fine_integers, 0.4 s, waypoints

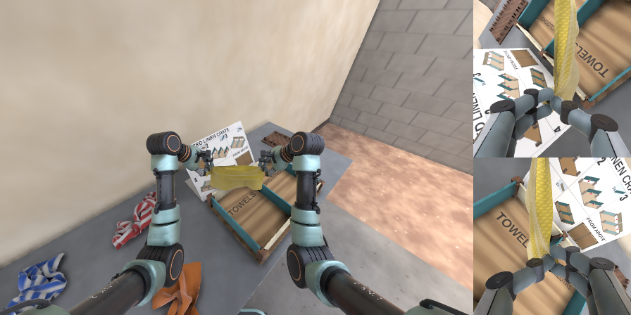R 597 -109 275, 43 39 -81, 88 0 47, 0, tips 0 -5 142, 12 5 144, -12 4 144. L 599 115 277, 43 -39 -81, -88 0 -47, 0, tips 0 6 143, 12 -6 145, -12 -7 145. Base. Head 0 42. Camera 138 0 741, 74 0 -67, 0 -100 0
59749,-10874,27546,19708,21756,9336,0,0,-523,14182,1152,500,14382,-1152,399,14354,59889,11451,27656,-19627,21783,-9363,0,0,602,14281,1152,-572,14462,-1152,-693,14474,0,0,0,-7,7318

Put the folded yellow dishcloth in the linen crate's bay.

59722,-10930,27633,19697,21739,9338,0,0,1489,12865,1152,-1056,13499,-1151,-1148,13513,59774,11457,27735,-19609,21776,-9385,0,0,-1612,12886,1152,1222,13467,-1152,1195,13479,8654,-4644,-1705,-11,7319
